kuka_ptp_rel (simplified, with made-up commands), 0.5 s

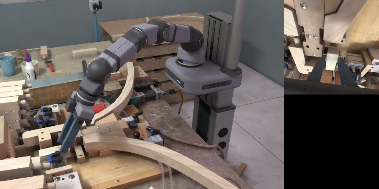R joints -32 62 44 -21 51 -138, 685 309 914, 50 -1 -87, 0 100 -1, 39. Torso joints 772. Camera 728 1140 1530, -31 -82 -48, -93 36 0

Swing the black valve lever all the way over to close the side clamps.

PTP_REL {A1 -0.23, A2 -15.67, A3 21.96, A4 1.58, A5 -2.94, A6 21.30}
GRIP(32.1)
